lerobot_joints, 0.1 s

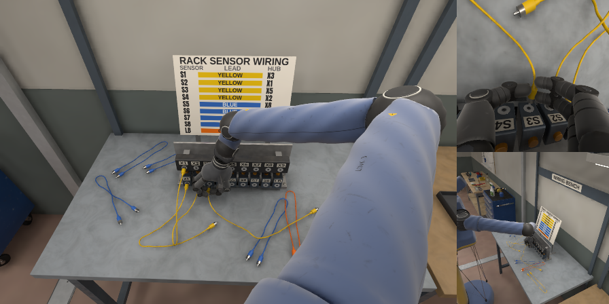R joints 90 42 -117 98 -49 6 51, 761 -192 37, 0 29 -96, -7 95 29, 4, tips 0 -14 158, 15 12 160, -15 14 161. Torso joints 845. Base. Camera 157 -264 853, 72 -1 -70, -2 -100 0
{"j1.pos": 89.6, "j2.pos": 41.7, "j3.pos": -117.0, "j4.pos": 97.6, "j5.pos": -49.1, "j6.pos": 5.8, "j7.pos": 51.3, "grip.pos": 3, "thumb_x.pos": 0.0, "thumb_y.pos": -14.1, "thumb_z.pos": 158.2, "index_x.pos": 15.2, "index_y.pos": 11.7, "index_z.pos": 160.3, "middle_x.pos": -15.2, "middle_y.pos": 13.9, "middle_z.pos": 160.9, "t1.pos": 845.1, "forward.pos": 0.0, "left.pos": 0.0, "turn_left.pos": 0.0}

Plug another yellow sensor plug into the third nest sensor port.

{"j1.pos": 89.5, "j2.pos": 41.6, "j3.pos": -117.0, "j4.pos": 97.1, "j5.pos": -49.0, "j6.pos": 5.7, "j7.pos": 50.8, "grip.pos": 0, "thumb_x.pos": 0.0, "thumb_y.pos": -3.9, "thumb_z.pos": 152.1, "index_x.pos": 15.2, "index_y.pos": 2.6, "index_z.pos": 155.2, "middle_x.pos": -15.2, "middle_y.pos": 3.8, "middle_z.pos": 155.6, "t1.pos": 845.1, "forward.pos": 0.0, "left.pos": 0.0, "turn_left.pos": 0.0}
